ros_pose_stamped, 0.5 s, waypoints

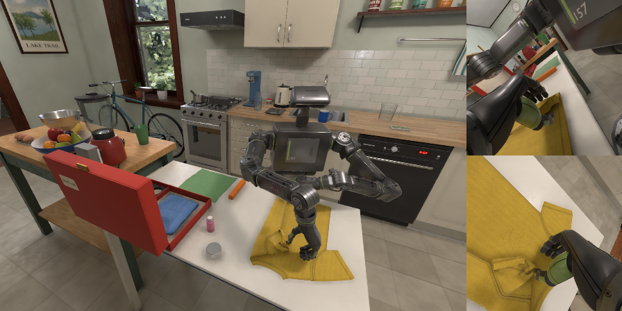R 588 -123 852, -15 -43 -89, 26 85 -45, 37, tips 15 21 124, 21 73 125, 4 73 125, -12 73 122, -28 75 109. L 268 -61 849, -16 -44 -88, 29 83 -47, 36, tips 15 -21 124, 21 -72 126, 4 -72 125, -13 -73 121, -28 -75 109. Base. Camera 1112 -336 1469, -89 -3 -45, -3 100 1
right_pose: {position: {x: 0.5877, y: -0.1225, z: 0.8519}, orientation: {x: -0.148, y: -0.961, z: 0.228, w: 0.042}}
right_gripper: {position: 0.0368}
right_thumb: {thumb_x: 0.0153, thumb_y: 0.0209, thumb_z: 0.1242}
right_index: {index_x: 0.0207, index_y: 0.0728, index_z: 0.1251}
right_middle: {middle_x: 0.0044, middle_y: 0.0728, middle_z: 0.1252}
right_ring: {ring_x: -0.0124, ring_y: 0.0725, ring_z: 0.1215}
right_little: {little_x: -0.0276, little_y: 0.0751, little_z: 0.1092}
left_pose: {position: {x: 0.2679, y: -0.0615, z: 0.8489}, orientation: {x: -0.164, y: -0.956, z: 0.238, w: 0.042}}
left_gripper: {position: 0.0359}
left_thumb: {thumb_x: 0.0150, thumb_y: -0.0214, thumb_z: 0.1244}
left_index: {index_x: 0.0209, index_y: -0.0724, index_z: 0.1255}
left_middle: {middle_x: 0.0037, middle_y: -0.0723, middle_z: 0.1254}
left_ring: {ring_x: -0.0126, ring_y: -0.0730, ring_z: 0.1215}
left_little: {little_x: -0.0277, little_y: -0.0752, little_z: 0.1090}
base: {forward: 0.0000, left: 0.0000, turn_left: 0.000}

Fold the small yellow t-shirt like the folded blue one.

right_pose: {position: {x: 0.5928, y: -0.1100, z: 0.8984}, orientation: {x: -0.169, y: -0.978, z: 0.123, w: 0.020}}
right_thumb: {thumb_x: 0.0152, thumb_y: 0.0211, thumb_z: 0.1242}
right_index: {index_x: 0.0207, index_y: 0.0726, index_z: 0.1251}
right_middle: {middle_x: 0.0044, middle_y: 0.0727, middle_z: 0.1252}
right_ring: {ring_x: -0.0124, ring_y: 0.0725, ring_z: 0.1214}
right_little: {little_x: -0.0282, little_y: 0.0750, little_z: 0.1090}
left_pose: {position: {x: 0.2755, y: -0.0455, z: 0.8860}, orientation: {x: -0.168, y: -0.976, z: 0.133, w: 0.022}}
left_gripper: {position: 0.0355}
left_thumb: {thumb_x: 0.0152, thumb_y: -0.0216, thumb_z: 0.1239}
left_index: {index_x: 0.0210, index_y: -0.0726, index_z: 0.1256}
left_middle: {middle_x: 0.0037, middle_y: -0.0723, middle_z: 0.1256}
left_ring: {ring_x: -0.0124, ring_y: -0.0724, ring_z: 0.1220}
left_little: {little_x: -0.0276, little_y: -0.0753, little_z: 0.1090}
base: {forward: 0.0000, left: -0.0001, turn_left: 0.000}
